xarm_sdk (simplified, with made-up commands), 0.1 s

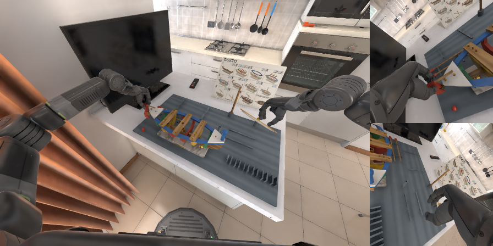R 451 -322 1114, 0 0 -100, 95 31 0, 24, tips 15 28 124, 23 66 125, 7 66 126, -10 40 66, -21 39 59. L 595 246 1055, 0 -2 -100, -90 43 -1, 8, tips 14 -35 124, 23 -58 126, 6 -59 125, -10 -42 59, -21 -41 53. Base. Head 3 47. Camera 72 3 1486, 68 3 -73, 5 -100 0
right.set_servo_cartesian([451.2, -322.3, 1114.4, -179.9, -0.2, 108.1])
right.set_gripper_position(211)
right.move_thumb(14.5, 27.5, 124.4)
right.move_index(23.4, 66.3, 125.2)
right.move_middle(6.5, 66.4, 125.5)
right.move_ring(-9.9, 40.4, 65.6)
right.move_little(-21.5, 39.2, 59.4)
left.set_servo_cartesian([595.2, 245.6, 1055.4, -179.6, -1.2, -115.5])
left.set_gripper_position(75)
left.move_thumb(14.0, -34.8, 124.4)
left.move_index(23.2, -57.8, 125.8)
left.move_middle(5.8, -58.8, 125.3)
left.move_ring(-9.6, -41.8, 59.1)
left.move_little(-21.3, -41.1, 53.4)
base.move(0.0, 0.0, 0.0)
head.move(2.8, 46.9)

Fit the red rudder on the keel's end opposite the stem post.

right.set_servo_cartesian([451.1, -322.3, 1114.4, -179.9, -0.2, 108.1])
right.move_index(23.6, 66.7, 125.8)
right.move_middle(6.4, 66.0, 125.7)
right.move_ring(-9.9, 40.3, 65.5)
right.move_little(-21.0, 39.3, 58.9)
left.set_servo_cartesian([595.5, 246.2, 1051.2, -179.7, -1.2, -115.0])
left.set_gripper_position(54)
left.move_thumb(14.6, -35.8, 125.0)
left.move_middle(5.8, -58.9, 125.4)
left.move_ring(-9.8, -41.1, 59.0)
left.move_little(-21.1, -41.0, 53.3)
base.move(-0.1, 0.0, 0.0)
head.move(2.8, 46.8)
